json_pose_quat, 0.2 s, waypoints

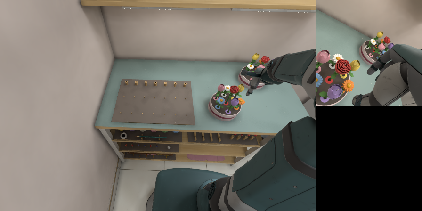R 515 -156 273, 0 1 -100, 93 -37 0, 32, tips 15 15 125, 15 79 125, 6 43 74. Camera 11 183 790, 56 8 -82, 14 -99 0
{"arm": {"position": [0.515, -0.156, 0.273], "rotation": [0.003, -0.828, -0.561, -0.005], "gripper": 0.032, "thumb": [0.015, 0.015, 0.125], "index": [0.015, 0.079, 0.125], "middle": [0.006, 0.043, 0.074]}}

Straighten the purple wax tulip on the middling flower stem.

{"arm": {"position": [0.517, -0.150, 0.263], "rotation": [0.017, -0.849, -0.527, -0.037], "gripper": 0.027, "thumb": [0.015, 0.019, 0.125], "index": [0.015, 0.075, 0.125], "middle": [0.006, 0.044, 0.074]}}
